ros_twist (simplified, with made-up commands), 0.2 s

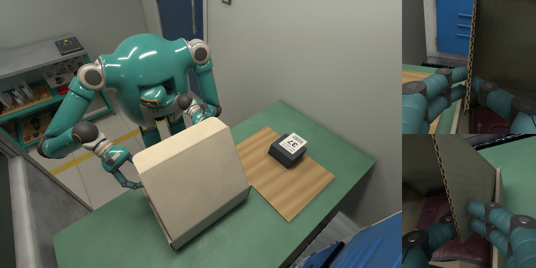R 522 -174 227, 66 47 -58, 34 -88 -32, 0, tips 0 -9 146, 12 6 145, -12 8 147. L 469 142 232, 96 23 -12, 24 -97 7, 0, tips 0 7 144, 12 -7 145, -12 -9 146. Base. Camera 886 -110 808, -61 25 -75, 41 91 -3

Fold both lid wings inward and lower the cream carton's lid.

right_twist: {linear: {x: -0.062, y: -0.019, z: -0.108}, angular: {x: 0.00, y: -0.35, z: 0.10}}
right_gripper: {position: 0.000}
right_thumb: {thumb_x: 0.000, thumb_y: 0.000, thumb_z: 0.000}
right_index: {index_x: 0.000, index_y: 0.000, index_z: 0.000}
right_middle: {middle_x: 0.000, middle_y: 0.000, middle_z: 0.000}
left_twist: {linear: {x: -0.057, y: -0.001, z: -0.106}, angular: {x: 0.07, y: -0.30, z: -0.09}}
left_gripper: {position: 0.000}
left_thumb: {thumb_x: 0.000, thumb_y: 0.000, thumb_z: 0.000}
left_index: {index_x: 0.000, index_y: 0.000, index_z: 0.000}
left_middle: {middle_x: 0.000, middle_y: 0.000, middle_z: 0.000}
cmd_vel: {linear: {x: 0.000, y: 0.000}, angular: {z: 0.00}}
